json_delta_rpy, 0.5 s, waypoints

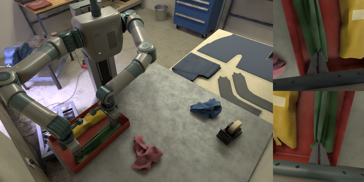R 629 -468 28, 0 0 -100, 98 20 0, 4. L 580 -237 24, 0 -1 -100, -98 -21 1, 4. Base. Camera 1130 -391 887, -58 35 -73, 56 83 -5

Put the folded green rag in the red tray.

{"right": {"position": {"x": -17.5, "y": -5.9, "z": -3.0}, "rotation": {"roll": 0.0, "pitch": 0.4, "yaw": 0.0}, "grip": 0.15}, "left": {"position": {"x": -7.3, "y": -2.2, "z": 0.2}, "rotation": {"roll": 0.5, "pitch": -0.3, "yaw": -0.4}, "grip": 0.10}, "base": {"forward": -0.1, "left": -0.1, "turn_left": 0.0}}
